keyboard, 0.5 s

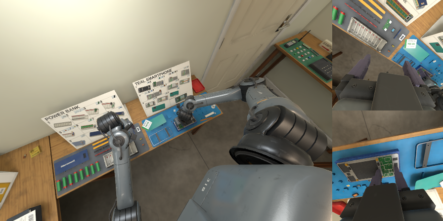R 98 864 288, -6 99 11, -88 0 -47, 37. L -219 660 151, 0 100 0, 62 0 79, 94. Base. Head -52 66. Camera 902, 0 91 41, 100 0 0

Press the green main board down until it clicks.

R> d25 f3 s2 k6 l3
